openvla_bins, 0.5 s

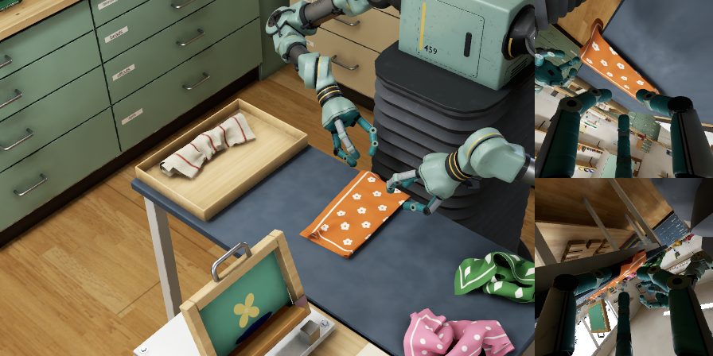R 217 -54 2018, 39 86 -31, 49 -49 -73, 42, tips 0 -29 146, 25 14 147, -25 14 147. L 286 30 1800, -56 33 76, 39 92 -11, 41, tips 0 28 147, 24 -14 147, -25 -15 147. Base. Camera 1324, -5 -75 -66

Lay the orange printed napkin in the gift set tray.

130 133 130 120 128 134 77 128 127 128 128 128 128 127 129 128 166 122 164 146 107 151 79 128 130 128 130 127 128 128 128 128 128 128 128
